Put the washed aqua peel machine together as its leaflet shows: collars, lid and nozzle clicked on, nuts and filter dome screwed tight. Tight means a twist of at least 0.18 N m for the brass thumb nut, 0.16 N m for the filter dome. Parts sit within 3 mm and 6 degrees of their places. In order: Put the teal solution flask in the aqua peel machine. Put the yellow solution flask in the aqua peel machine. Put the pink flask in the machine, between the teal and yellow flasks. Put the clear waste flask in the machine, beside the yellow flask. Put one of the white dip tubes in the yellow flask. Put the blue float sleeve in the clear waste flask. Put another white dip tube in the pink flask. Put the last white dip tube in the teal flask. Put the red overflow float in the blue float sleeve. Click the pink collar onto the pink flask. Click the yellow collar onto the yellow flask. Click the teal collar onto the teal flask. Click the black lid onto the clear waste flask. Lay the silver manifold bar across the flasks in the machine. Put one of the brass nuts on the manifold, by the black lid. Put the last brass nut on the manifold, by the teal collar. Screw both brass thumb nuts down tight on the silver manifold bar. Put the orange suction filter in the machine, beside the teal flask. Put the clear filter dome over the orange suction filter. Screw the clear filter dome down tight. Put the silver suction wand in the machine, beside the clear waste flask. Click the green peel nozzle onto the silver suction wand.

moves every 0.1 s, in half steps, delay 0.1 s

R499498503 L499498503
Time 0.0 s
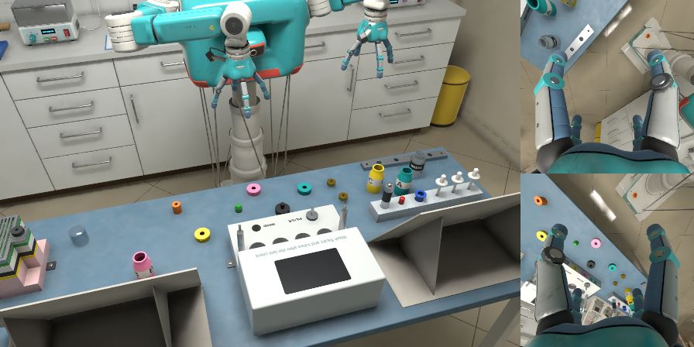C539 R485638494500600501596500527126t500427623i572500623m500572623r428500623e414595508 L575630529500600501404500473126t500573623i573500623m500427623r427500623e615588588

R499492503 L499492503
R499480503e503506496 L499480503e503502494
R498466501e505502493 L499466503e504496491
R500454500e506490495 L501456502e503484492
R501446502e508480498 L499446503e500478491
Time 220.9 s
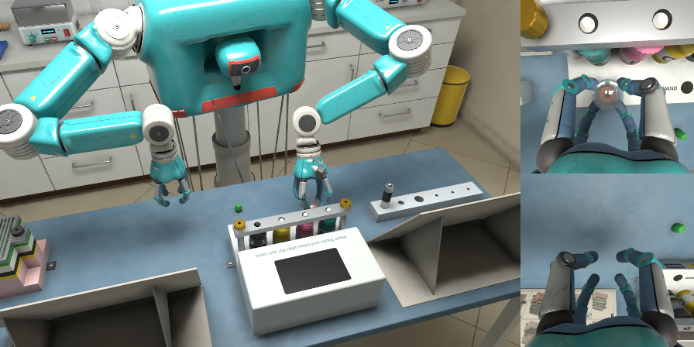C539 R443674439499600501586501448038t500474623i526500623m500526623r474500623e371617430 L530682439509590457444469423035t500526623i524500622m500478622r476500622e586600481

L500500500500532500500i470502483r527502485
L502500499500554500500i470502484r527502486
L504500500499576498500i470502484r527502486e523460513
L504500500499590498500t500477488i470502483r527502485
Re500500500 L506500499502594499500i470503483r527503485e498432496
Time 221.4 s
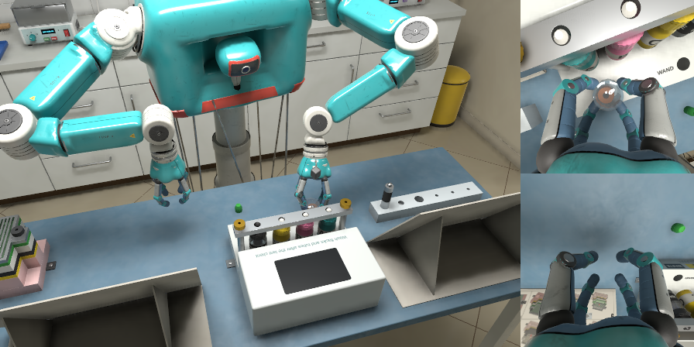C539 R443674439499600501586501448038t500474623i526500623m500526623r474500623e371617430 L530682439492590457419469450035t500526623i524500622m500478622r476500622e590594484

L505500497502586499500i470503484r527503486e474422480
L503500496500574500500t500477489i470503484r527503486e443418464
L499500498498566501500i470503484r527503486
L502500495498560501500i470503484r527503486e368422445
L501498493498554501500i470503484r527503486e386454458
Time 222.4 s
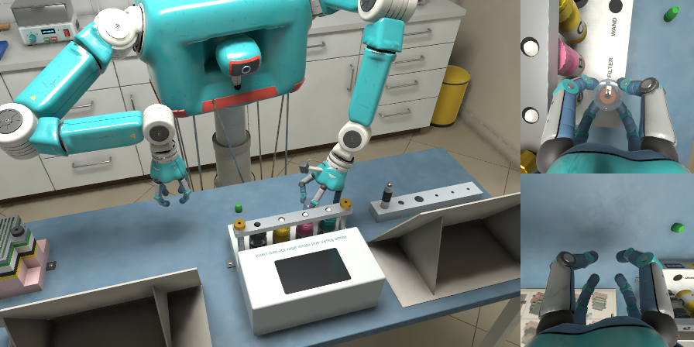C539 R443674439499600501586501448038t500474623i526500623m500526623r474500623e371617430 L530683439459590486417469546035t500526622i524500622m500478622r476500622e564567471

Li470503484r527503486
Lt500488495i484502493m500515493r515502494
L497498504500498500500t500501500i499500500m500501500r501500500
L497498504500490500500t500501500i501500500m500499500r499500500
L499498503500478500500t500502500i502500500m500498500r498500500
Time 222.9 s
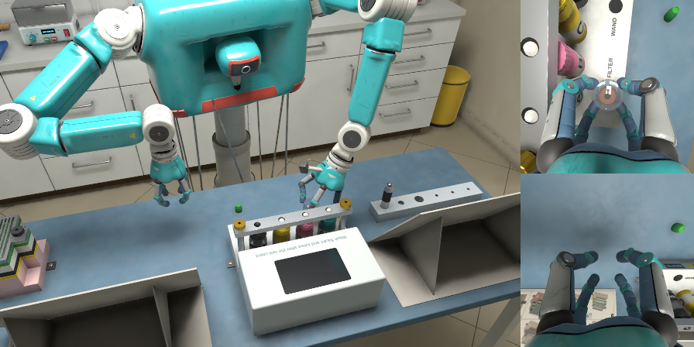C539 R443674439499600501586501448038t500474623i526500623m500526623r474500623e371617430 L530683439459590485416469545037t500527623i525500623m500477622r475500622e564567472

L499500503500458500500t500503500i503500500m500497500r497500500
L496502505500434500500t500504500i505500500m500493500r495500500e612560543
L497500506500418500500t500504500i505500500m500492500r494500500e623596555
L503496505500406500500t500501500m500493501r496500501e587602547
L500496500498400501500m500497501e538592525
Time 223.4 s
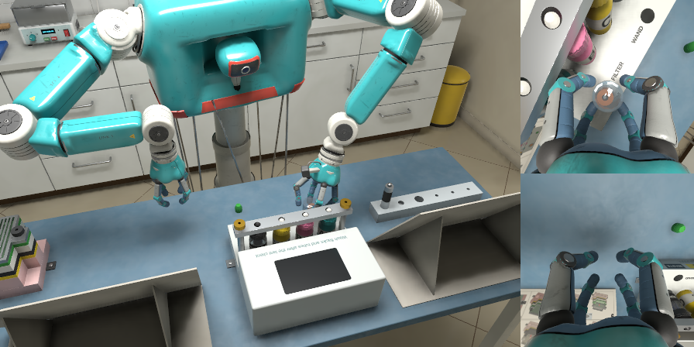C539 R443674439499600501586501448038t500474623i526500623m500526623r474500623e371617430 L529683440471590469405469500049t500532623i531500623m500470622r470500622e585579480

L495496498497400499500
L496496500499400498500e475562486
L497498499498398501500
L496498500498398501500e450546474
L494498501499400498500
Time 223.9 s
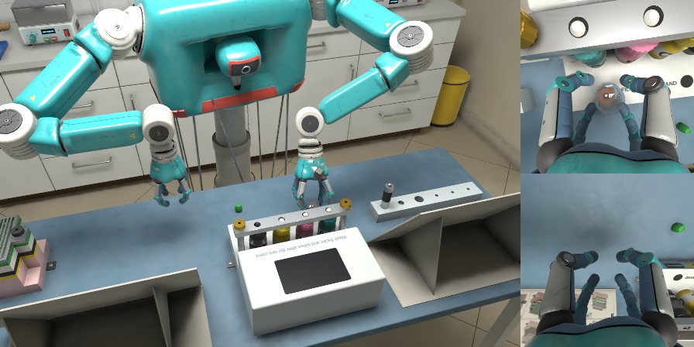C539 R443674439499600501586501448038t500474623i526500623m500526623r474500623e371617430 L530683439509590458445469422052t500532623i533500623m500467623r468500623e585599481

L495496498499400498500
L497498499500400500500
L499498498500402500500
L497498499500406500500
L497498499500420500500t500493500i493500500m500505500r505500500
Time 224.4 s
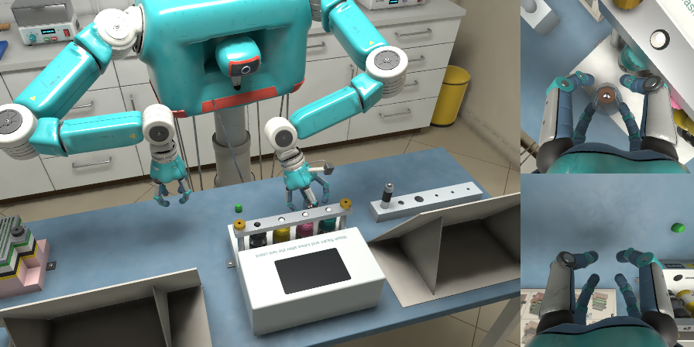C539 R443674439499600501586501448038t500474623i526500623m500526623r474500623e371617430 L530683439540590483532469410052t500532623i533500623m500467623r468500623e571611475

L500498500499442498500t500490500i490500500
L500498500499468498500t500495500i495500500m500505500r505500500
L500496500500492500500t500496500i495500500m500506500r506500500
L499496503500514500500t500500499i499500500m500505500r505500500
L499496503500536500500t500495498i494500498m500505498r506500498
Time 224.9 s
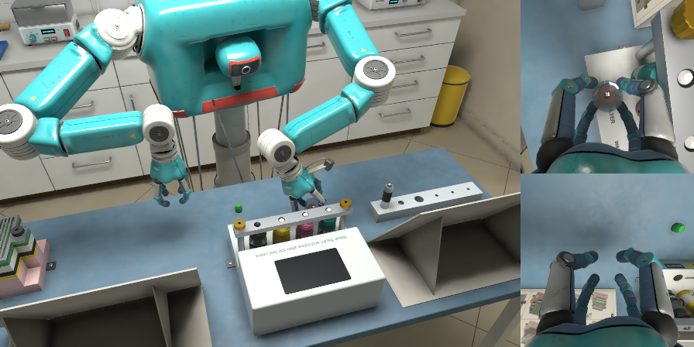C539 R443674439499600501586501448038t500474623i526500623m500526623r474500623e371617430 L530683439543590503568469433040t500526624i527500623m500473623r473500624e565615475

L499498503500556500500t500486494i481500492m500517492r518500492
L500498504500574500500t500478490i471500484m500527485r528500485
L500496504500586500500t500477488i468500481m500530483r530500482
L502496504500592500500i469500482r529500484e545458508
L502496504499592498500
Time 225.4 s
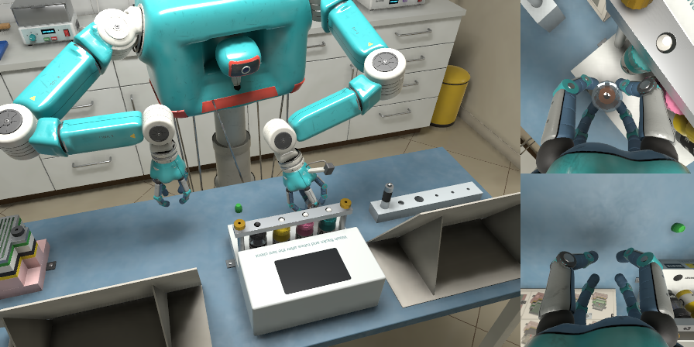C539 R443674439499600501586501448038t500474623i526500623m500526623r474500623e371617430 L530683439538590479521470407035t500524623i525500623m500475622r476500622e572610476

L502496504499592498500m500529484
L503496501500592500500
L503496501500590500500e545458522
L503496501497592499500
L502496499497592499500e532450517
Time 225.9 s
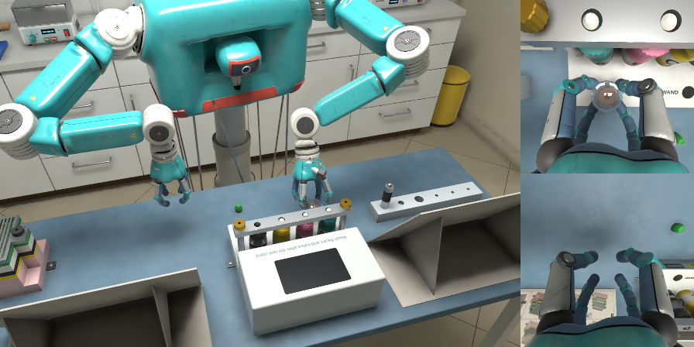C539 R443674439499600501586501448038t500474623i526500623m500526623r474500623e371617430 L530683439507591458442470424035t500524622i525500623m500475622r476500622e586599481

L502496499497592499500
Re500500500 L501496497500592500500e498434496
L499496498500588500500e468424478
L497496499498582501500
L495496498498574501500
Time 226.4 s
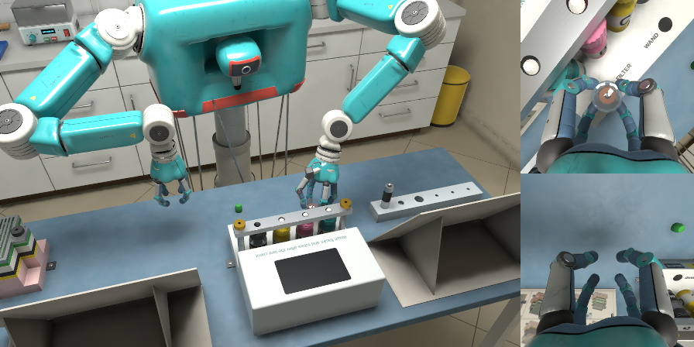C539 R443674439499600501586501448038t500474623i526500623m500526623r474500623e371617430 L530684439473591468405470495035t500524622i524500623m500475622r476500622e587581481

L495494496496564502500
L495492496498552501500e415470472
L495492498498532501500e470496491
L496494500499512503500e497500499
hold
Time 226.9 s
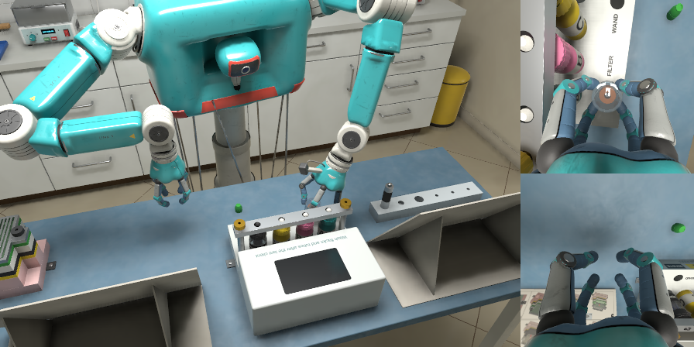C539 R443674439499600501586501448038t500474623i526500623m500526623r474500623e371617430 L530684439460590486416470545035t500524622i524500623m500475622r475500622e564567471

hold
L496494500499498503500t500482491i473500486m501525488r526500487
L498494501499494503500t500492497i488500495m500511496r512500496
L498494501499482503500t500501500i501500500m500499500r499500500
L496494502498470501500t500502500i502500500m500498500r498500500
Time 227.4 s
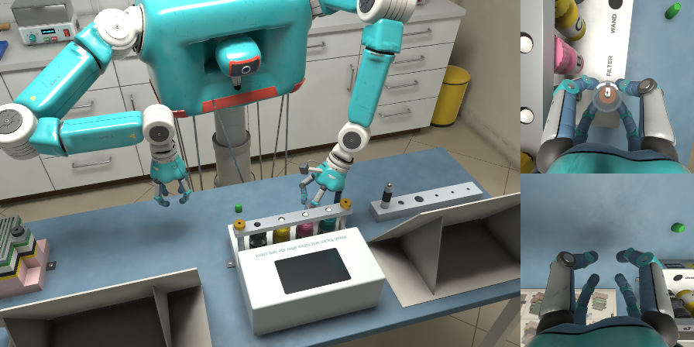C539 R443674439499600501586501448038t500474623i526500623m500526623r474500623e371617430 L530684439460590486416470545035t500524622i524500623m500475622r475500622e564568471

L495496503499446503500t500503500i503500500m500498500r498500500
L494500505501424502500t500503500i503500500m500497500r498500500e630580554
L497500508501410502500t500505500i506500500m500496500r496500500e610606556
L498498505500400500500t500504500m500496500
L496496500497398499500t500503500m500497500e522586516
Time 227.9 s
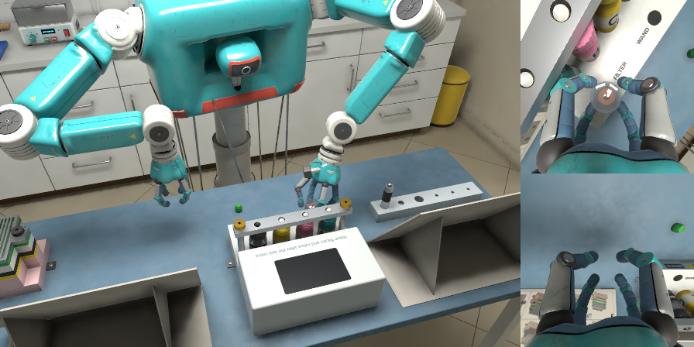C539 R443674439499600501586501448038t500474623i526500623m500526623r474500623e371617430 L530684439470590469405469501045t500528623i528500623m500470623r471500623e587582481

L494498501497398499500t500502500m500499500
L496498500498398501500e466560482
L496498500500400500500
L496498500500400500500e446546474
L496498500500400500500
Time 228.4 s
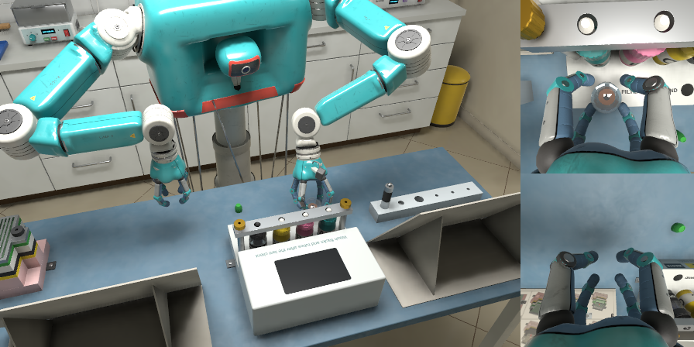C539 R443674439499600501586501448038t500474623i526500623m500526623r474500623e371617430 L530683439513590459452469418052t500532623i532500623m500467623r467500623e584601480

L496498500499400498500
L497498499499400498500
L497496499500404500500
L499498498500410500500t500497500i497500500m500503500r503500500
L499498498499432498500t500490500i495500500m500510500r510500500
